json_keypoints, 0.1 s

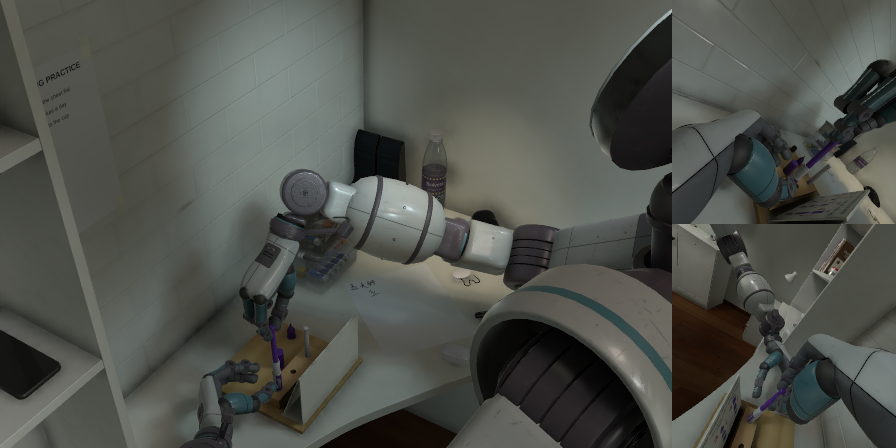R 649 145 196, -2 7 -100, -18 98 8, 0, tips 21 44 152, 27 71 155, 9 56 78. L 643 185 87, 9 -95 -31, -100 -9 -1, 30, tips 22 -33 153, 33 -83 154, 9 -83 154. Base. Camera -236 706 1177, 63 -51 -59, -65 -76 -3
{"right": {"points": [651.5, 136.5, 315.3, 651.2, 135.7, 194.9, 647.6, 155.3, 196.4], "thumb": [21.4, 44.2, 152.4], "index": [27.4, 71.3, 154.9], "middle": [8.6, 56.0, 78.3]}, "left": {"points": [632.3, 298.8, 124.6, 618.3, 183.1, 86.7, 668.1, 187.6, 87.3], "thumb": [21.6, -32.6, 152.9], "index": [33.4, -83.0, 154.4], "middle": [8.7, -83.1, 154.1]}, "base": [0.0, 0.0, 0.000]}

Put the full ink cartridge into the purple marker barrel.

{"right": {"points": [651.0, 137.9, 320.8, 651.0, 133.8, 200.3, 646.8, 156.9, 201.8], "thumb": [21.4, 39.6, 152.4], "index": [26.9, 75.3, 155.0], "middle": [8.6, 55.5, 80.2]}, "left": {"points": [633.6, 283.5, 113.0, 619.5, 168.0, 74.6, 669.3, 172.6, 75.0], "thumb": [21.8, -32.3, 153.0], "index": [33.4, -83.2, 154.5], "middle": [8.7, -83.3, 154.2]}}
